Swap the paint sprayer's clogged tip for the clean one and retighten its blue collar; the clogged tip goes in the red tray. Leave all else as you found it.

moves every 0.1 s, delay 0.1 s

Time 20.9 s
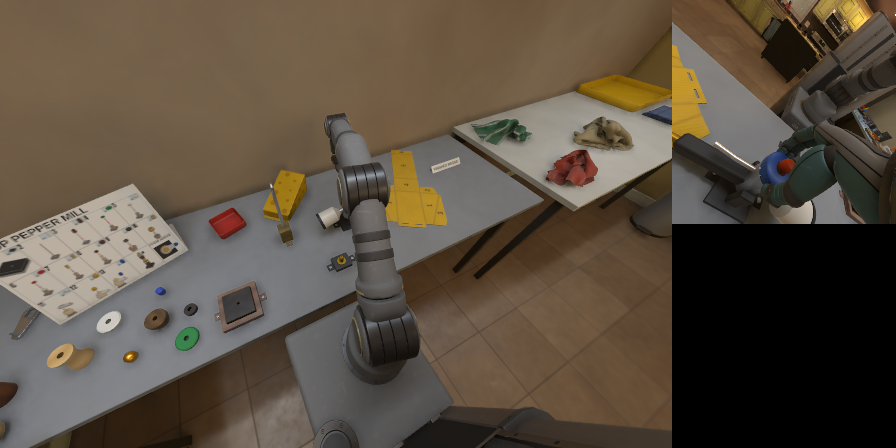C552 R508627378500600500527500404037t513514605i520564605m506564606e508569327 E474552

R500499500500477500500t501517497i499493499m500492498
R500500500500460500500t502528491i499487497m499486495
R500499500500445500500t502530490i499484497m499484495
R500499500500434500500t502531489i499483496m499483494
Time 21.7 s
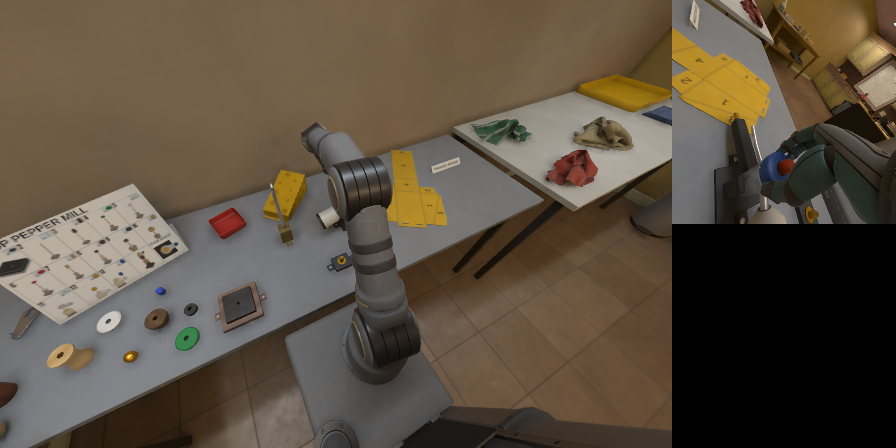C552 R508627378499600500596501474033t514516604i520562605m504562605e506554310 E474552

R500499500500427499500
R500499500500427500500
R500499499500427500500
R500499499500428500500
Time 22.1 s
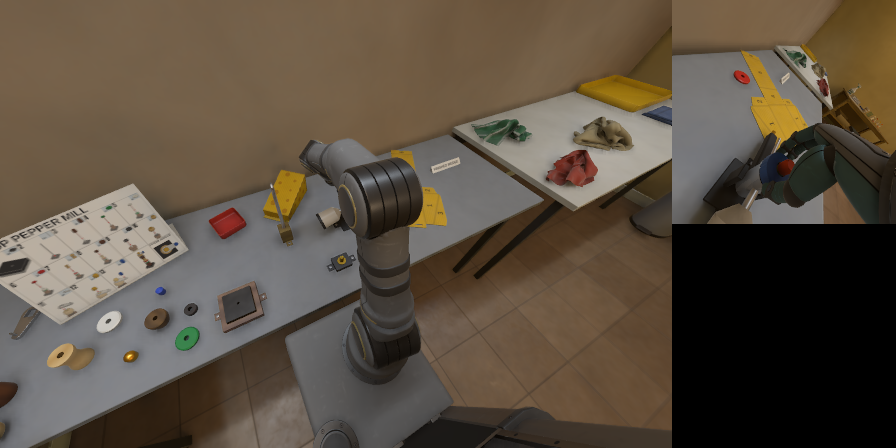C552 R513627379500600500586500552033t513516604i520561605m504562605e518546295 E474552

R500500499500431500500
R501500499500440500500
R501500500501450500500
R501499500501458500500
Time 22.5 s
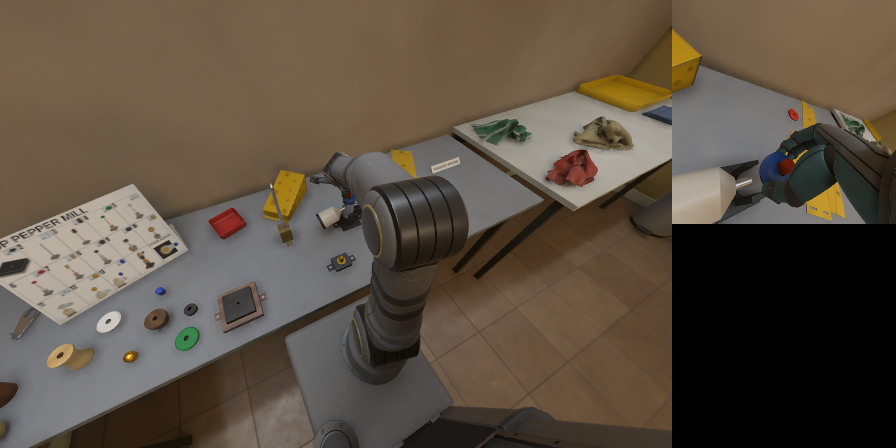C552 R512627378500600499529501596033t513517604i521562605m504563605e523544284 E474552

R501499500501462500500
R502500501500463501500
R502500501500463501500
R501499501500463501500
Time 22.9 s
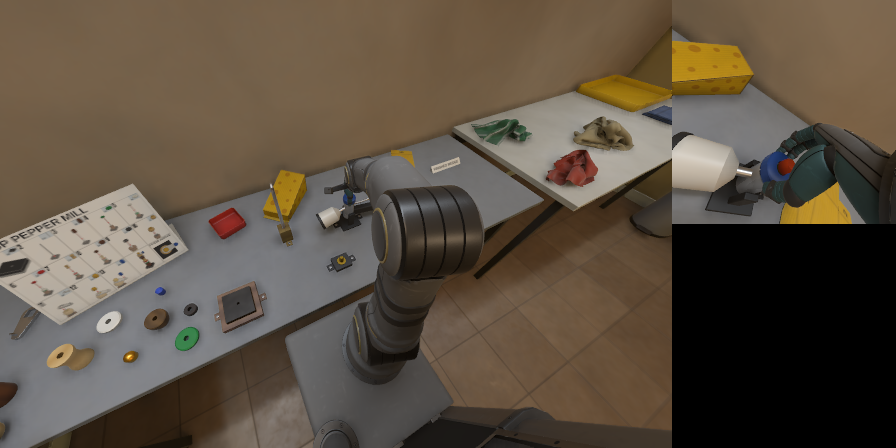C552 R507627378501600499488501599033t513517604i521562605m504563605e518544284 E474552

R501499501500460501500
R501499501500451502500
R500499501500440502500
R500499502500432502500
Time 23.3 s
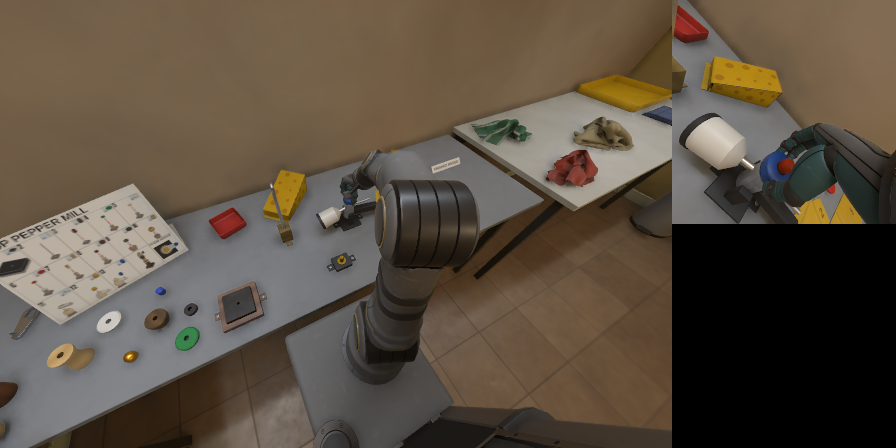C552 R508627378502600499445502584033t513517604i521563605m505563605e519545290 E474552

R500499502500428502500e514519553
R500499501500427502500
R500499501499427502500
R500499501499427502500
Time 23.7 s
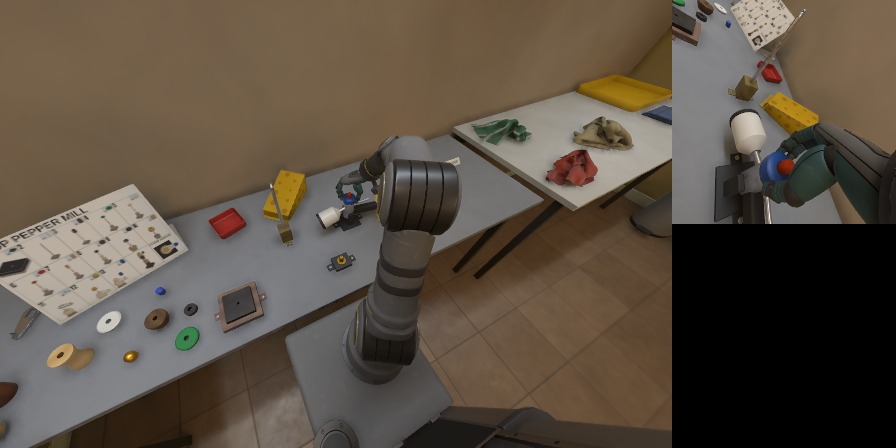C552 R513627378502600501402502521033t513517604i521562605m504563605e529551306 E474552

R500499501498427502500
R500499501498427501500
R500499501499427501500
R500499500499428500500
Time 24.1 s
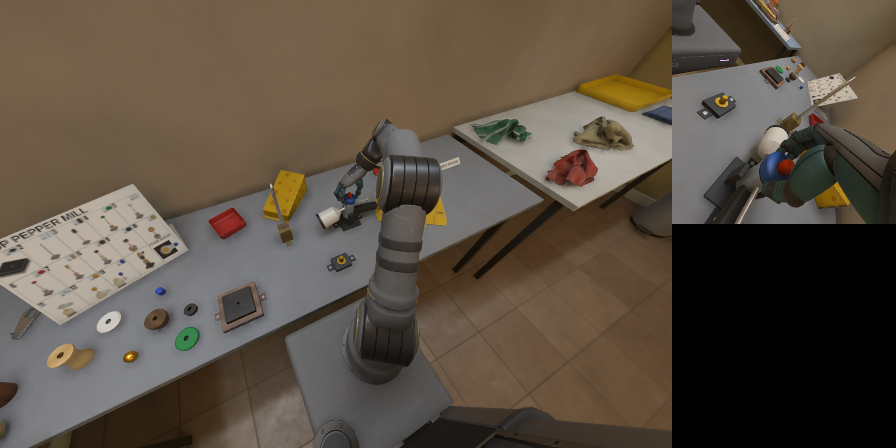C552 R513627378501600501417501445033t513517604i521562605m504563605e529562321 E474552

R500499500499430500500
R499499500498439500500
R499499500498451500500
R499499500499468500500
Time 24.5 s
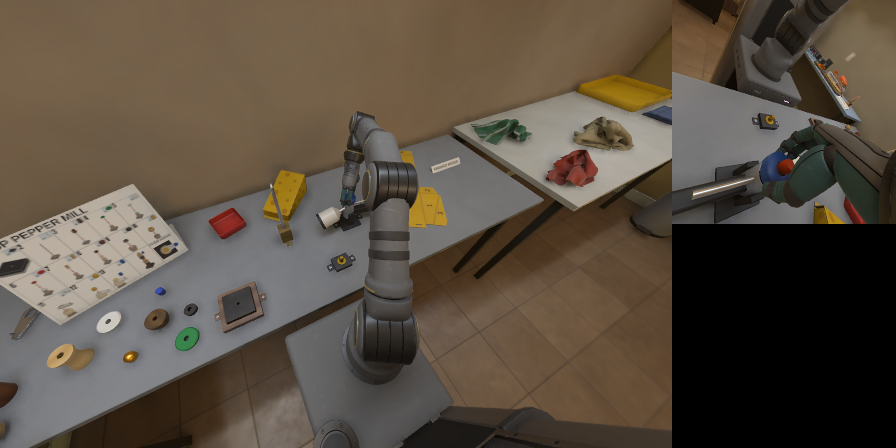C552 R508627378500600500473500404033t513517604i521562605m504563605e518570328 E474552

hold
hold
Ri497483495m501484494
hold
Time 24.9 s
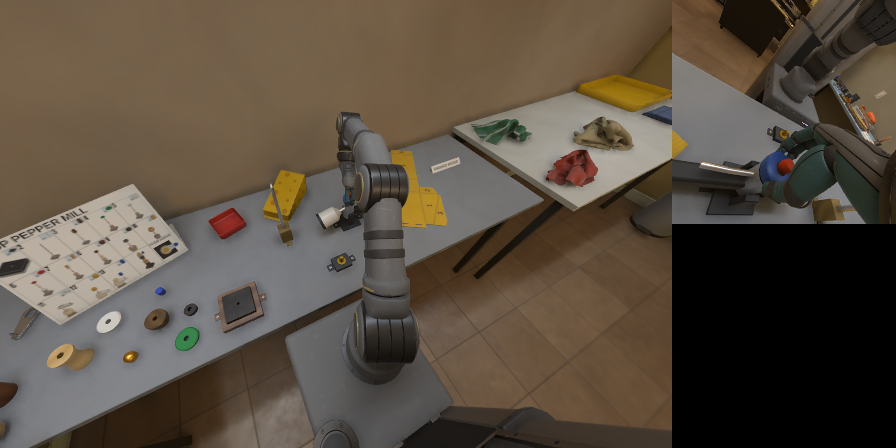C552 R508627378500600500494500400033t513517604i521562605m505563605e517570328 E474552

hold
Rt501523494i498488498m500489497
R500499500500502500500t500507499i500497499m500497499
R500499500500504500500t500499500i500501500m500501500
R500499500500508500500i500501500m500501500
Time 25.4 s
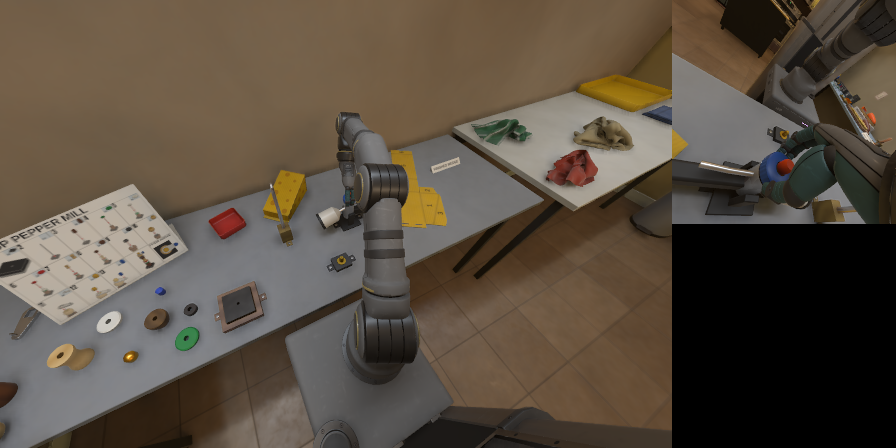C552 R508627378500600500493500400035t513515605i520563605m506564605e517570328 E474552

R500499500500519500500t500499500i500502500m500502500
R500499500500531500500t500499500i500502500m500502500
R500500500500547500500t500493500i500506500m500506500
R500500500500559500500i500506500m500504500
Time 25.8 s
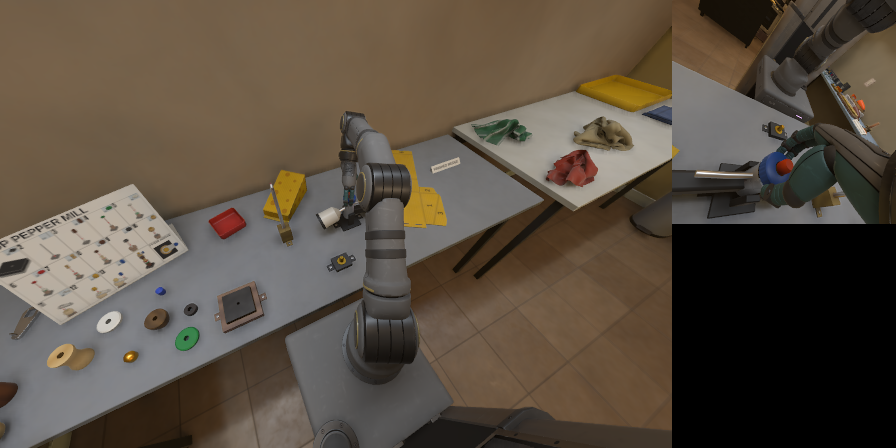C552 R507627378500600500472500404040t513513605i520565605m506566605e520569327 E474552

R500500500500566500500t500495500i500503500
R500499500500570501500t500499500e511467468
R501499500500571501500t500501500
R501499500500572501500t500502500
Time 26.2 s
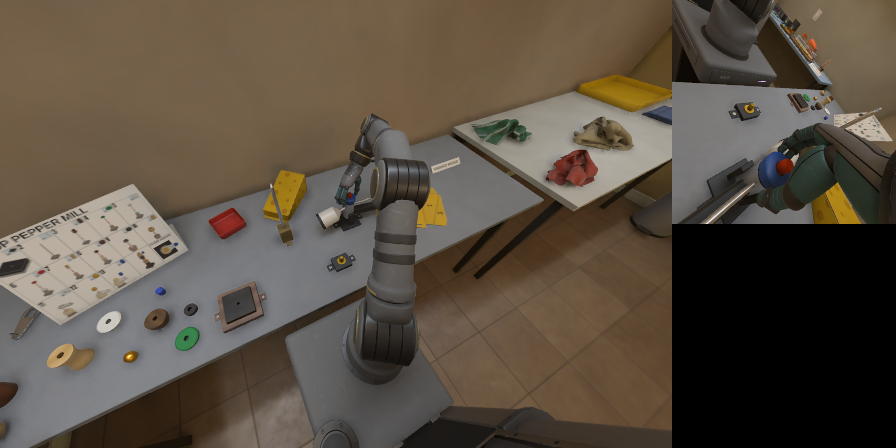C552 R507627378501600500416501445049t513508605i520570605m506569605e524559318 E474552

R501499500500572501500
R501499500500572501500
R501499500500572500500
R501500500500572500500
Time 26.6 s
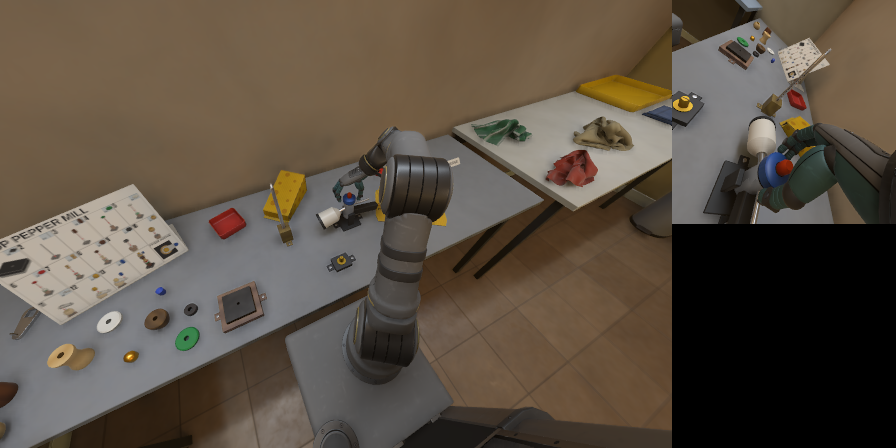C552 R512627379500600500402500519048t513509605i520570605m506569605e529550303 E474552

R501500500500571500500
R502500500500570500500
R501499500500561500500
R500499500501551500500
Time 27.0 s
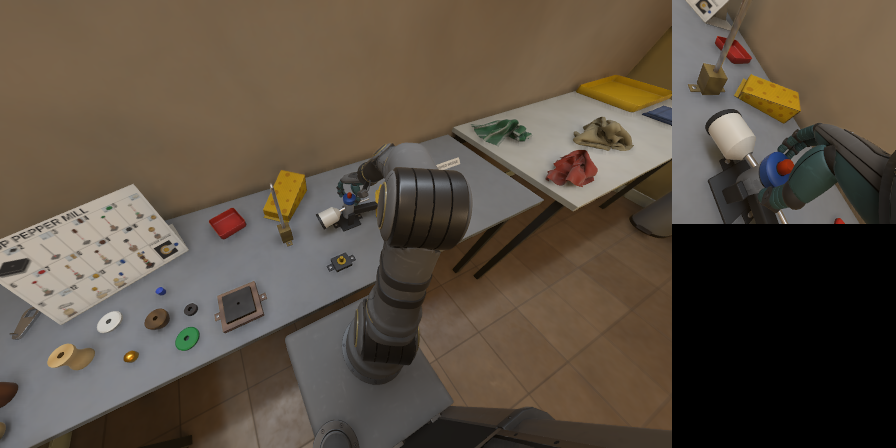C552 R513628378501600498442502582048t513509605i520570605m506569605e525545288 E474552

R499498501502543500500
R499499502502539501500
R498498502502537501500
R499499502501537501500
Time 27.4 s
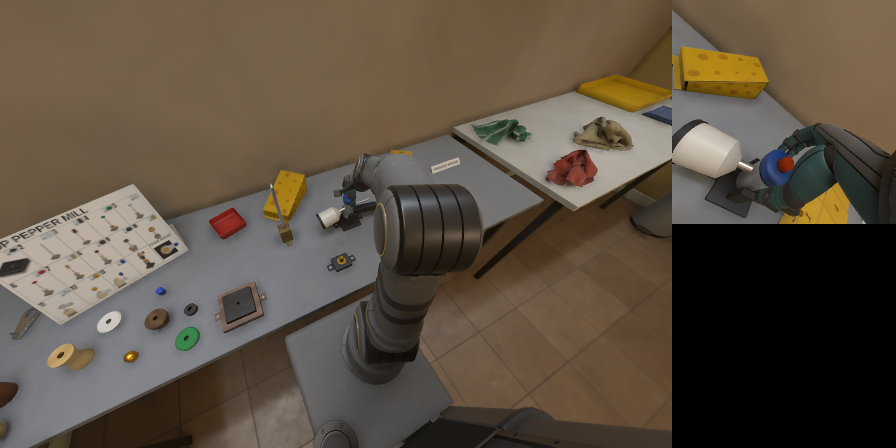C552 R513628378501600498487502599048t513509605i520570605m506569605e524544284 E474552

R500499502501538500500
R501499502501542500500
R501498503501552499500
R501498503501561499500
